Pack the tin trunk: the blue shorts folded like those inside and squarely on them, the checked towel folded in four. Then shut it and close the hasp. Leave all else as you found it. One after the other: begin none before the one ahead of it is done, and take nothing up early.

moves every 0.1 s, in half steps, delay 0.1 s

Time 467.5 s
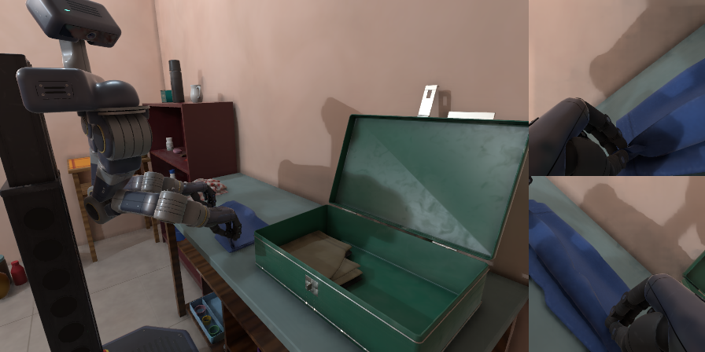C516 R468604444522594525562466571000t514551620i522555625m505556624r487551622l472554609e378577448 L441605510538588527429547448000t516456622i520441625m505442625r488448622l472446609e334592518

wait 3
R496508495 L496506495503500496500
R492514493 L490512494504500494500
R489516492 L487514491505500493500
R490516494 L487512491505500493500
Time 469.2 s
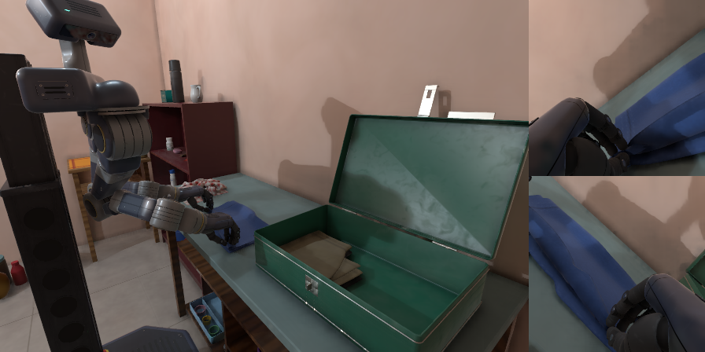C516 R466608443523594525562466571009t515536623i521560625m504561625r487561622l472562609e377576449 L439608509543585531431553450010t516465624i521440625m504439625r487440622l471437609e332590521

Rt500495501 Lt499505501
Lt500501500
Rt500496500i500504500m500504500r500504500l500504500 L499498498t500503500i500496500m500496500r500495500l500495500
R499498498t500495500i500505500m500505500r500505500l500506500 L496496497t500504500i500495500m500495500r500494500l500494500
R496496497t500497500i500503500m500503500r500503500l500503500 L496494495
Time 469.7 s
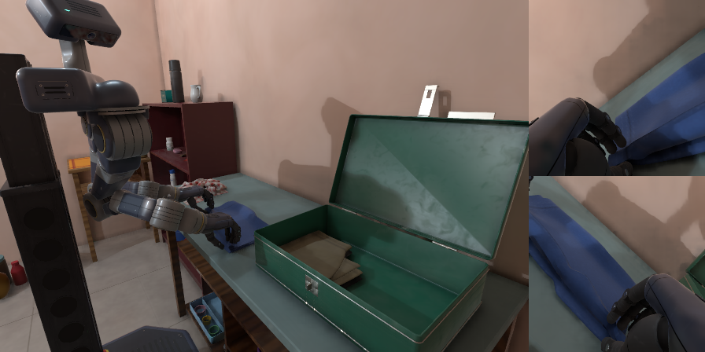C516 R466608443523594525562466571020t515529624i521564626m504564625r487565622l472566609e377576449 L439608509543585531431553450020t515471624i521436625m504436625r487435622l473433609e332590521

R496492495t500494500i500506500m500506500r500506500l500506500 L494494496t500505500i500494500m500494500r500495500l500495500
R496490495t500497500i500503500m500503500r500503500l500503500 L493490495i500496500m500496500l500497500
R493486495t500494500i500506500m500506500r500505500l500506500 L489486492t500505500i500495500m500495500r500495500l500495500
R493482495t500497500i500503500m500503500l500503500 L488482490t500504500
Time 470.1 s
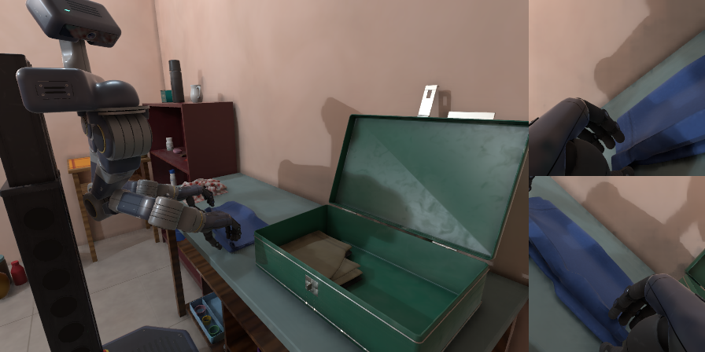C516 R465606442523594525562466571031t515524624i521569626m504570625r487570622l472572610e377576449 L438606508543585531431553450032t515476624i521430625m504429625r487429622l472427609e332590522

R495474494t500496500i500504500m500504500r500504500l500504500 L486474489t500504500i500497500m500497500r500497500l500497500
R498464492t500497500i500503500m500503500r500503500e513512496 L486464489t500503500i500497500m500497500r500498500l500497500
R506450490495500504500l500502500e528530480 L493450495494500510500l500498500
R513440491491500509500e542550455 L500436500487500520500
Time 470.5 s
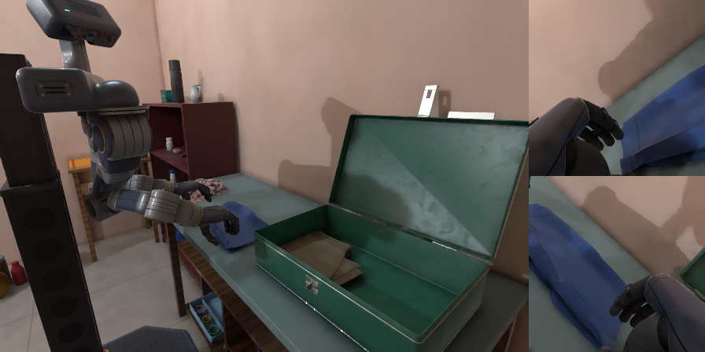C516 R464600441522594525562467571040t515520624i521574626m504575625r487575622l472577610e380579447 L435600506542586530431552450040t515481624i521425625m504425625r487425622l472423609e333591520

R517452494493500508500e544548449 L505430506484500521500
R518472496e537534462 L505434511486500520500
R511486499e520518481 L502458508493500512500
hold
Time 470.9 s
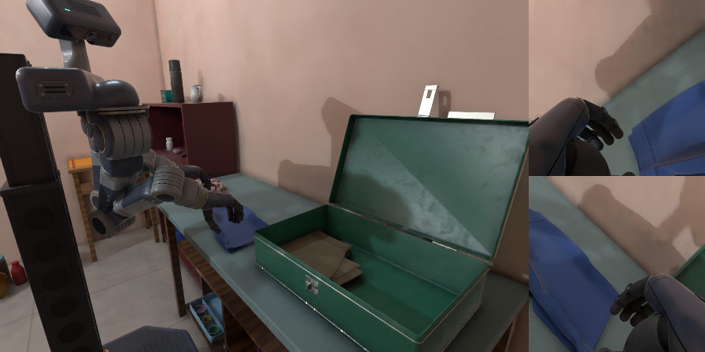C516 R468591440518596521564473572041t515519624i521575626m504575625r487575622l472577610e387587439 L436586508528594520424534445041t515481624i521425625m504425625r487425622l472423609e345596507

L498500501500500500500
L498500501
hold
R501498497500498500500 L500500500500502500500t500501500r500499500l500499500
